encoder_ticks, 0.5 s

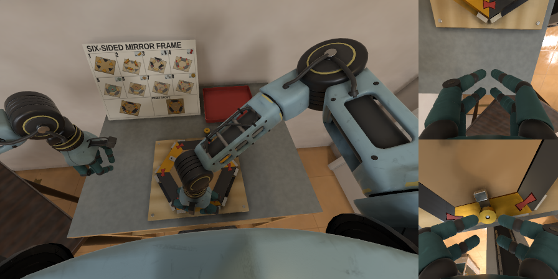R joints 96 5 -119 121 88 -57 -143, 216 26 42, -15 4 -99, -24 -97 0, 26, tips 18 -21 109, 19 21 109, -19 21 109, -19 -21 109. L joints 117 84 -124 135 -93 83 -128, 341 290 140, 0 0 -100, -100 -1 0, 7, tips 19 12 131, 19 -11 131, -19 -12 131, -19 11 131. Torso joints 751. Base. Head -5 58. Camera 122 -4 587, 53 -5 -85, -9 -100 0
3135,2107,697,3425,3045,1394,419,26,18,-21,109,19,21,109,-19,21,109,-19,-21,109,3381,2998,637,3586,990,2990,589,7,19,12,131,19,-11,131,-19,-12,131,-19,11,131,751,0,0,2048,1990,2708

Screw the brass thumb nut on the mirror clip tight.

3123,2110,689,3422,3023,1406,498,16,18,-15,107,19,15,107,-19,14,107,-19,-14,107,3381,2997,637,3586,990,2989,589,7,19,12,131,19,-12,131,-19,-12,131,-19,12,131,751,0,0,2048,1991,2708
